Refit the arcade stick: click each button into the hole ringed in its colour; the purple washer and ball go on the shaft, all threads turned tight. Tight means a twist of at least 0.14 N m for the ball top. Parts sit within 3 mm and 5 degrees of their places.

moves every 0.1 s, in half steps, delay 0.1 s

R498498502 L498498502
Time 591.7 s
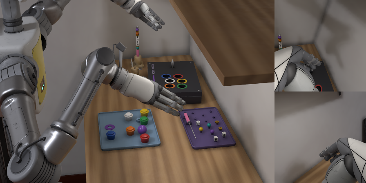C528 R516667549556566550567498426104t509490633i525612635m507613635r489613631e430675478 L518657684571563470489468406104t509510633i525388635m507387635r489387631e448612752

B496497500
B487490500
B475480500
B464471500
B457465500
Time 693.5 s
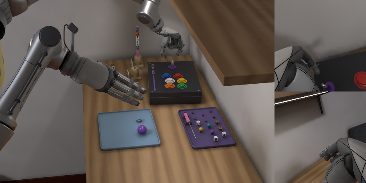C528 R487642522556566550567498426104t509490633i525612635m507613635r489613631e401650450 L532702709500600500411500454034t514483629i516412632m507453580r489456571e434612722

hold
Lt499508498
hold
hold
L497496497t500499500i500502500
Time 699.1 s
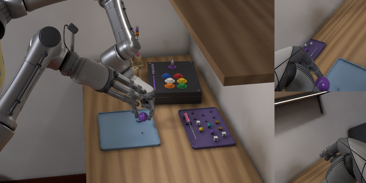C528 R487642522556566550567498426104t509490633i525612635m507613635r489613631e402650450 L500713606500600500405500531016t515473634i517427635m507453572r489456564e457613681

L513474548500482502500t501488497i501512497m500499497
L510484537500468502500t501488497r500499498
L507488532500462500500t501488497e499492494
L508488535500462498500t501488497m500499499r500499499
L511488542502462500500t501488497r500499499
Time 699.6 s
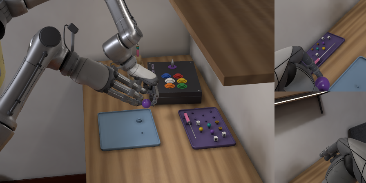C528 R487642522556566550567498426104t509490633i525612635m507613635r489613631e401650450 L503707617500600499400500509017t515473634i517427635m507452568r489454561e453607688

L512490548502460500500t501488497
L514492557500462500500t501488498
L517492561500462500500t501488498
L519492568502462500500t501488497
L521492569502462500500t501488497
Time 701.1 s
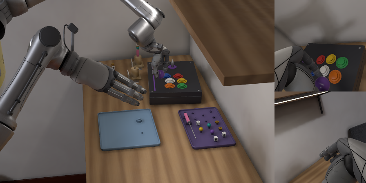C528 R487642522556566550567498426104t509490633i525612635m507613635r489613631e401650450 L519701666500600499442499418017t515473634i517427635m507451568r489454560e449608699

L519490570502462500500t500488497
L519492570500462500500t500488497
L519492570500462500500t500488498
L519492568500464500500t500488498
L519492562500464500500t500488497
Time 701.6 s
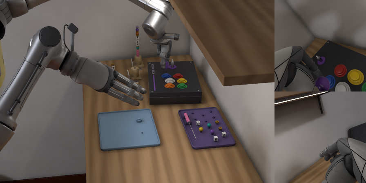C528 R487642522556566550567498426104t509490633i525612635m507613635r489613631e401650450 L524699684500600499473499404017t515473634i517427635m507451568r489454560e449611701

L514494555500462500500t500488497
L512494546502462499500t500488497
L509496539502462499500t500488497
L508498535502462500500t500488497
L507498532500464500500t500488497
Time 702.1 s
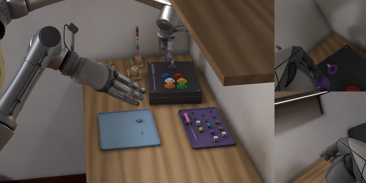C528 R487642522556566550567498426104t509490633i525612635m507613635r489613631e401650450 L528698697500600500508500400017t515473634i517427635m507451568r489454560e452617697

L508498537500470500500t500488497
L510500545500478500500t500488497
L514502553t500488497
L515506559500496498500t500488497
L510514545t500488497
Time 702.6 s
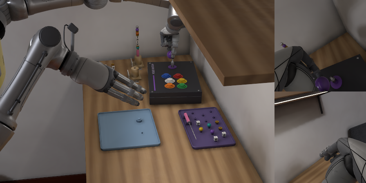C528 R487642522556566550567498426104t509490633i525612635m507613635r489613631e401650450 L532698708499600499527499404017t515473634i517427635m507451568r489454560e455625691

L504516528t500488497
L499510512t500488497
L497502503t500488497
Lt500488497
Lt500488497
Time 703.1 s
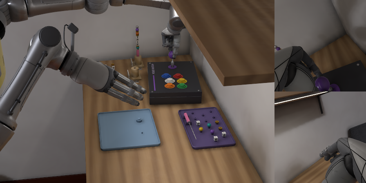C528 R487642522556566550567498426104t509490633i525612635m507613635r489613631e401650450 L534701713500600499528499404017t515473634i517427635m507451568r489454560e455629690

Lt500488497
L498504500t500488498
L499510498t500488498
L498512500t500488497
L498510501t500488497
L496510501t500488497
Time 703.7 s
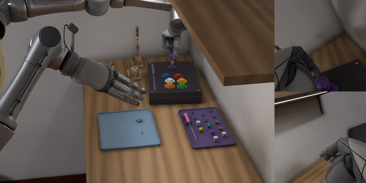C528 R487642522556566550567498426104t509490633i525612635m507613635r489613631e401650450 L534703713500600500528500404017t515473634i517427635m507451568r489454560e456631689

L496508501t500489497
L496504499t500489498
Lt500489498
Lt500489498
Lt500489497
R498498501 L496504499500506500500t500489497
L496502501500528500500t500489497
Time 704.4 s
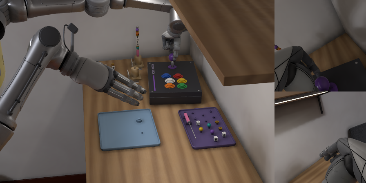C528 R487642522556566550567498426104t509490633i525612635m507613635r489613631e401650450 L534704713500600500528500404017t515472634i517427635m507451568r489454560e456632688

L496502501500554500500t500489498
L496502501500582500500t500489498
L496502501500604500500t500489498e448444593
L496502501498612500500t500489498
L496502501498614500500t500489498
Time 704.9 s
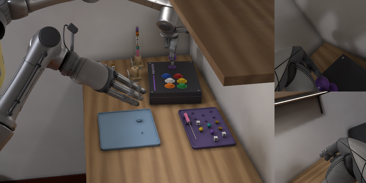C528 R487642522556566550567498426104t509490633i525612635m507613635r489613631e401650450 L534704713500600501474501404017t515472634i516427635m507451568r489454560e448620705

L496502501498614500500t499489498
L496502499498612500500t499489497
L496502501499596498500t499489498
L495500503499574498500t499492498i501509498
L497500503499542498500t500497500i501503500
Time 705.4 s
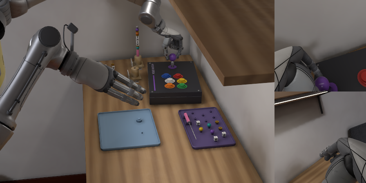C528 R487642522556566550567498426104t509490633i525612635m507613635r489613631e401650450 L534705712499600501406499467017t515472634i516427635m507451568r489454560e432620726

L498500501499512498500t500501500i500499500
L498500501498476500500
L498500501498446501500i500499500e533464463
L498498500498416500500t500501500i500499500
L498494500500398500500t500503500i500497500
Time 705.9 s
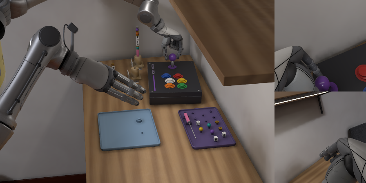C528 R487642522556566550567498426104t509490633i525612635m507613635r489613631e401650450 L534705713499600499406499467019t515474634i516425635m507451568r489454560e432620726

L500494500502388500500t499504500i500496500
L500496502504386501500m500500501r500501501
L498498501503386503500m500501506r500502505
L498498501503388503500t501497500i500502500m500502512r500503511
L496498499501404502500t501495500i500505500r500502510
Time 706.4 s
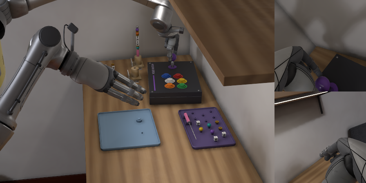C528 R487642522556566550567498426104t509490633i525612635m507613635r489613631e401650450 L534705713500600499473499404025t514477634i517421636m507452569r489455561e447619706

L497500497502426500500t501495500i500505500
L494498499502458500500t500501500i500505500
L494498501502484500500i500506500
Lt500498499i500503499
Lt501492499i501507498m500500499r500500498
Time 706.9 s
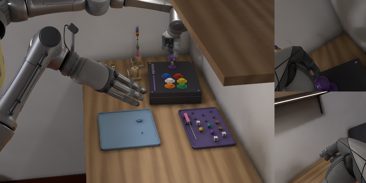C528 R487642522556566550567498426104t509490633i525612635m507613635r489613631e401650450 L534704713500600500527500404020t514475634i517426636m507453580r489457571e456631689

Lt501488498i501510497m500500496r500500497
L496498499500504500500t501489498i501511497r500500497
L498498501500526500500t501489498m500500496r500500497
L498498501500554500500t500490498i501512497m500500497r500500497
L496498501500584500500t500490498m500500497r500500497
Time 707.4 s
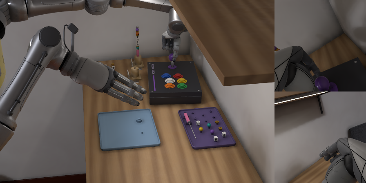C528 R487642522556566550567498426104t509490633i525612635m507613635r489613631e401650450 L534705713500600500521500402016t515472634i516428635m507453576r489457568e455629692

L496498501498602500500t501490498m500500497r500500497
L496496499498610500500t500490498m500500497r500499497
L496498499498614500500t500490498m500500497r500499497
L496498499499614498500t500490498i502511498m500500497r500499497
L496498499499610498500t500490498m500499498r500499498
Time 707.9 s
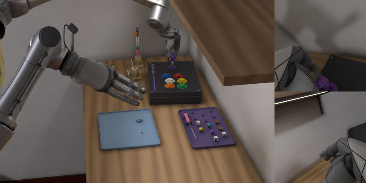C528 R487642522556566550567498426104t509490633i525612635m507613635r489613631e401650450 L534705713499600500438500422016t515472634i516427635m507453571r489456563e441616714

L496496501499596498500t500491498m500499498
L498496501499574498500t499494499i501509498m500499499
L499496504497542497500t500498499i500503499m500501500
L500496502496510499500t500501500i500500499m500501501
L498498501498474500500i500499500r500501501
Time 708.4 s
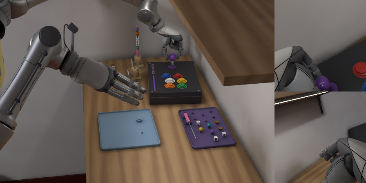C528 R487642522556566550567498426104t509490633i525612635m507613635r489613631e401650450 L534705712500600501401500485017t515472634i516427636m507452568r489455561e430623729

L498500500500444500500i500499500
L498498500500416500500t500501500i500499500
L500498500500398500500t499503500i500497500e563470422
L500498502502388500500t499504500i500496500
L500496502503386503500i500496500m500500501r500500501
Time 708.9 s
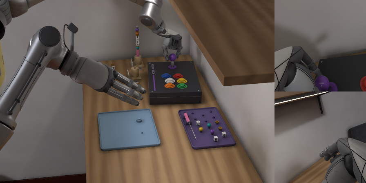C528 R487642522556566550567498426104t509490633i525612635m507613635r489613631e401650450 L533705713500600498423499436020t515474634i516424635m507453569r489456562e437616719

L500496502503386503500i500498500m500500506r500501505
L498498501501388502500t500498500i500503500m499500511r500501509
L496500499501404502500t501495500i500505500
L494500499501424502500i500506500
L494500499502456500500t500501500i500506500
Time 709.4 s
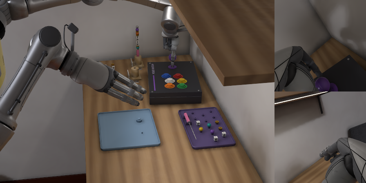C528 R487642522556566550567498426104t509490633i525612635m507613635r489613631e401650450 L534704713500600499508499400022t514476634i516422636m507454579r489457570e453625696

Lt500502500i500506500
Lt500501500i500501500
Lt501494499i501505498m500499500
Lt501490498i501509497m500500497r500500497
Lt501488498i501512497
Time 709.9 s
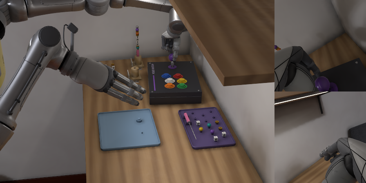C528 R487642522556566550567498426104t509490633i525612635m507613635r489613631e401650450 L534705713500600500527500404019t514475634i516427636m506453580r489457571e456631689

L498496501500514500500t500489498m500500496r500500497
L498496501500540500500t500490498m500500497r500500497
L498496501500570500500t500490498m500500497r500500497
L496496501498594500500t500490498m500500497r500500497
L496496499498606500500t500490498m500500497r500499497
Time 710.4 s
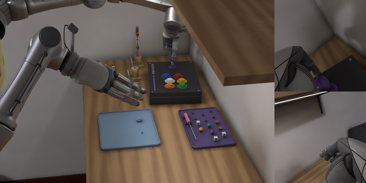C528 R487642522556566550567498426104t509490633i525612635m507613635r489613631e401650450 L534705713500600501500501400016t515473634i516428635m507453575r489457566e452624698

L496496499499612498500t500490498m500500497r500499497
L496496499499614498500t500490498m500500497r500499497
L496498499498612500500t500490498i502511497m500500497
L496496499498604500500t500491498m500499497r500499498
L498496501499586498500t500491498
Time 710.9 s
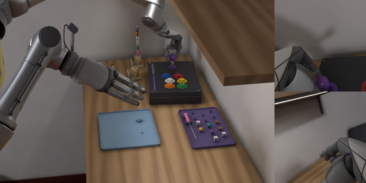C528 R487642522556566550567498426104t509490633i525612635m507613635r489613631e401650450 L534705712499600501417499445016t515472634i516427635m507453570r489456562e437616721

L500496502497558497500t500496499i501506499m500499500
L498494501497526497500t500501500i499500500m500501502r500501501
L498496501499492498500i500499500
L498498500498460500500i500499500m500501501
L499500498500430502500t500501500i500499500e545462449
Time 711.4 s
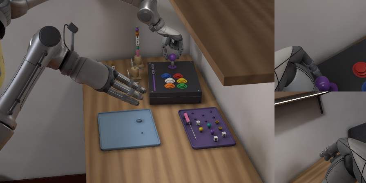C528 R487642522556566550567498426104t509490633i525612635m507613635r489613631e401650450 L534705713500600500402500482018t515473634i516426636m507453570r489456561e430622728

L498500500500406502500t500501500i500499500
L500496502502392500500t499504500i500497500
L500496502504386501500i500496500
L500498502504384501500m500500503r500500503
L498500501501384502500i500499500m500500506r500501506
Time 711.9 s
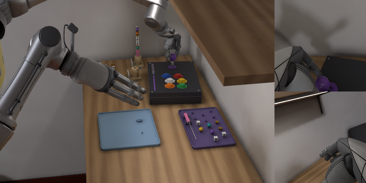C528 R487642522556566550567498426104t509490633i525612635m507613635r489613631e401650450 L534705713500600499445499417023t514476634i516422636m507453570r489456562e442616713

L496500499501396502500t501496500i501506500m500500510r500501509
L496500499501414502500t501495500
L494500499501440502500i500506500
Lt500501500i500506500
L494498501502492500500i500503500
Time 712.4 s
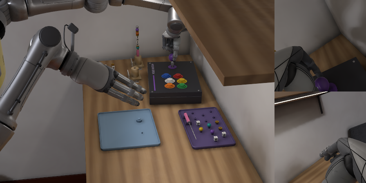C528 R487642522556566550567498426104t509490633i525612635m507613635r489613631e401650450 L534705713500600499524499403018t515474634i517426636m507453580r489457571e455630690

Lt500497499i500505498m500500499
Lt501491498i501508497m500500497r500499497
L496500499500516500500t500493499i500506498m500500496r500500497
L496498499500540500500t500494499r500500497
L496496501500570500500t500495500i501507499m500500497r500500497
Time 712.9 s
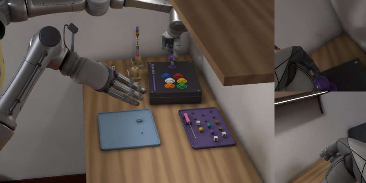C528 R487642522556566550567498426104t509490633i525612635m507613635r489613631e401650450 L534705713500600500524500403017t515473634i517427635m507453578r489456569e456630690

L496496501498594500500t500495500m500500497r500500497
L496496501498608500500t500494499i501508498m500500497r500500497
L496498499499612498500t500492498i501509498m500500497r500499497e441460585
L496498499499612498500t500491498i501510498m500500497r500499497
L496498499498614500500t500490498i502512497m500500497r500499497
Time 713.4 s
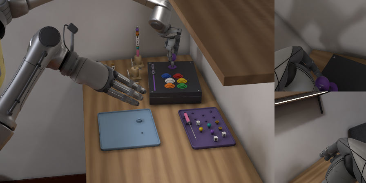C528 R487642522556566550567498426104t509490633i525612635m507613635r489613631e401650450 L534705713499600501446500416017t515473634i516427635m507453573r489456565e443616712

L496496499498604500500t500491498m500500497
L498496501497586497500t500492498i502512497m500499497r500499498
L500496502497558497500t500496499i501506499m500500499r500499500
L500496502499526498500t500499500i499500500m500500502r500500501
L498496501499492498500t500500499i500499500
